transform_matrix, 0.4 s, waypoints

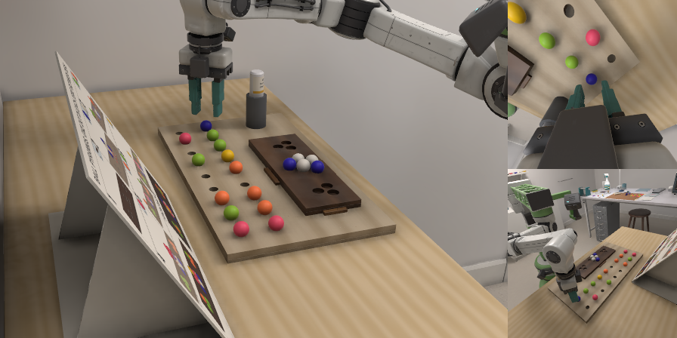R 916 -118 60, 0 0 -100, 93 -37 0, 35. Camera 954 1120 532, -10 -89 -44, -99 10 1
matrix: 0.373 0.928 -0.002 0.916 0.928 -0.373 0.001 -0.118 0.000 -0.003 -1.000 0.060; gripper: 0.035

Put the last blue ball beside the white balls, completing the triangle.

matrix: 0.373 0.928 -0.003 0.916 0.928 -0.373 0.001 -0.118 0.000 -0.004 -1.000 0.033; gripper: 0.020
